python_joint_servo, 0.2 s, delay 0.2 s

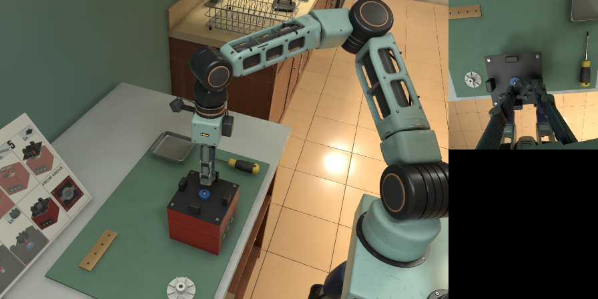R joints 61 60 92 112 -61 80 -143, 464 -14 212, 0 0 -100, 20 -98 0, 36. Torso joints 436. Base. Camera 223 575 855, 24 -70 -67, -93 -36 5
arm.servo_j([1.067, 1.044, 1.599, 1.948, -1.067, 1.404, -2.492])
arm.gripper.move(0.036)
torso.move(0.436)
base.move(0.000, 0.000, 0.000)

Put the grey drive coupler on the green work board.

arm.servo_j([1.239, 0.979, 1.465, 1.931, -1.034, 1.281, -1.912])
arm.gripper.move(0.000)
